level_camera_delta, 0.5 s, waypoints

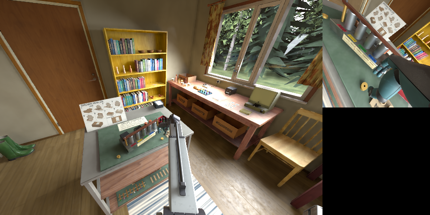R 5 705 731, 0 100 1, -79 0 61, 37, tips 15 22 122, 23 73 123, 6 73 123, -9 32 78, -18 32 70. Base. Camera 798, 0 51 86, 100 0 0

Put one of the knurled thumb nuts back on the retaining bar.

R503562499499498500501t500501500i500500500m500499500r500500500l500500500 B500500500
